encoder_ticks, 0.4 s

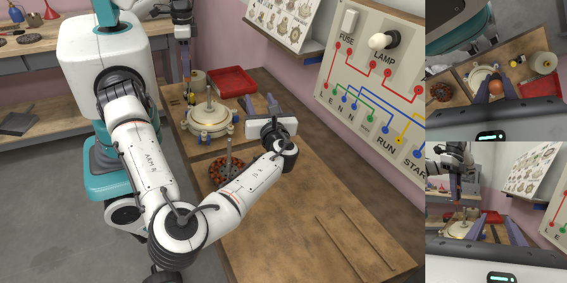R joints 11 80 -24 114 -12 45 -97, 425 -175 209, 28 96 -6, 96 -28 1, 55. L joints 105 28 -73 126 115 -101 -95, 277 79 210, 0 0 -100, 29 96 0, 29. Torso joints 361. Base. Camera 68 -761 649, 25 70 -67, 94 -35 -2
2177,2954,1773,3345,1910,2563,941,55,3242,2366,1215,3479,3358,901,970,29,361,0,0,2048

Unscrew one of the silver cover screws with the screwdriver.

2178,2954,1774,3345,1910,2564,942,55,3254,2372,1192,3490,3354,924,796,0,361,0,0,2048
